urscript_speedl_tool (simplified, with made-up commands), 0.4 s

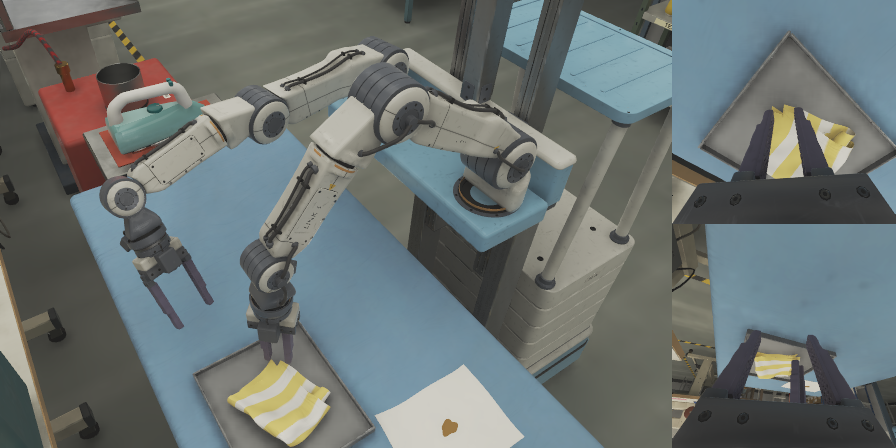R -262 835 624, 39 87 -32, 64 0 77, 60. L -100 871 552, 0 100 0, 98 0 -17, 26. Camera 1745, 0 70 71, 100 0 0

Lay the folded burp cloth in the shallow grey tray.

right: speedl(in_tool([0.000, 0.000, 0.000, 0.00, 0.00, 0.00]), a=5)
right: rq_move(64)
left: speedl(in_tool([0.000, 0.002, 0.030, 0.00, 0.00, 0.02]), a=5)
left: rq_move(171)
